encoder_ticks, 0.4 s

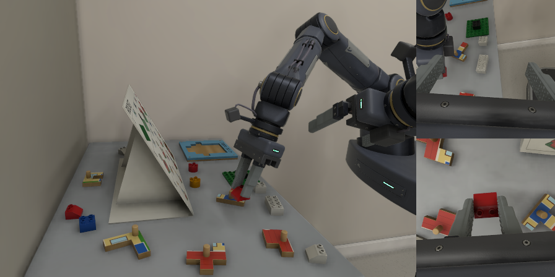R joints -25 68 18 66 -53 49 44, 578 140 92, 32 12 -94, 35 -94 0, 31. L joints 22 14 -4 113 44 66 37, 409 204 237, 21 -82 -53, -97 -9 -24, 110. Torso joints 520. Base. Camera 697 706 367, -7 -96 -28, -100 6 4
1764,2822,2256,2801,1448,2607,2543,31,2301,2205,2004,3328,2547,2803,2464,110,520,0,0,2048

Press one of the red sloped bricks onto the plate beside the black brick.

1765,2822,2256,2801,1448,2606,2542,0,2300,2205,2004,3329,2547,2801,2465,110,520,1,-3,2053
